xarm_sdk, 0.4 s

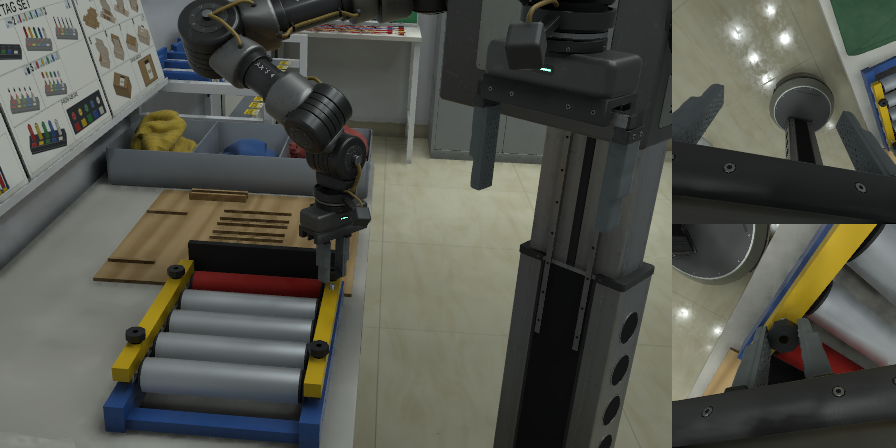R 307 -231 116, 0 0 -100, 100 -1 0, 27. L 564 287 473, 0 0 -100, 0 -100 0, 110. Base. Camera 1097 597 691, -64 -66 -39, -73 68 3
right.set_servo_cartesian([307.5, -230.6, 115.8, -179.8, 0.0, 89.4])
right.set_gripper_position(207)
left.set_servo_cartesian([564.4, 287.1, 472.5, -180.0, 0.0, 0.0])
left.set_gripper_position(850)
base.move(0.0, 0.0, 0.0)

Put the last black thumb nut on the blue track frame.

right.set_servo_cartesian([306.6, -231.1, 100.9, -179.8, 0.0, 87.9])
right.set_gripper_position(0)
left.set_servo_cartesian([564.3, 287.5, 472.4, -180.0, 0.0, 0.0])
base.move(0.0, -0.2, 0.0)
